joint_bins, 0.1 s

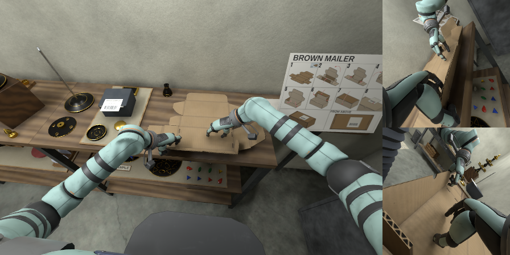R joints 47 31 -47 80 102 -72 -37, 480 -50 17, 7 7 -99, -3 100 7, 28, tips 12 14 104, 13 72 106, 5 37 63. L joints 14 33 -29 116 57 -73 19, 405 124 11, 7 -8 -99, -72 69 -11, 25, tips 13 -13 91, 13 -66 91, 5 -37 63. Torso joints 308. Base. Head 6 50. Camera 98 10 579, 59 7 -80, 10 -99 0

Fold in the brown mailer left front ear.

131 128 125 128 125 126 134 114 128 128 128 128 128 128 128 128 128 128 128 128 128 128 128 128 81 128 128 128 128 128 128 128 128 128 128 128 128 128 128 128
